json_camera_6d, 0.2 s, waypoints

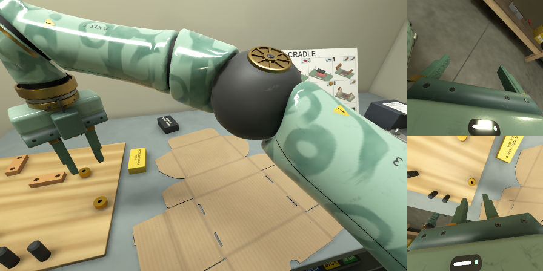R -221 47 346, 0 82 57, 71 -41 58, 34. L -285 939 134, 29 88 -38, -82 2 -57, 110. Base. Head -14 34. Camera 1234, 0 -83 -56
{"right": {"position": [-0.221, 0.047, 0.346], "rotation": [-0.706, -0.401, 0.584, 0.708, -0.405, 0.578], "gripper": 0.034}, "left": {"position": [-0.285, 0.939, 0.134], "rotation": [0.497, -0.479, -0.724, -0.818, 0.018, -0.575], "gripper": 0.110}, "base": [0.000, 0.000, 0.000], "head": [-0.248, 0.599]}

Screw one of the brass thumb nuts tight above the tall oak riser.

{"right": {"position": [-0.220, 0.047, 0.346], "rotation": [-0.706, -0.401, 0.584, 0.708, -0.404, 0.579], "gripper": 0.034}, "left": {"position": [-0.284, 0.938, 0.133], "rotation": [0.500, -0.475, -0.724, -0.818, 0.017, -0.575], "gripper": 0.110}, "base": [0.000, 0.013, 0.000], "head": [-0.248, 0.599]}
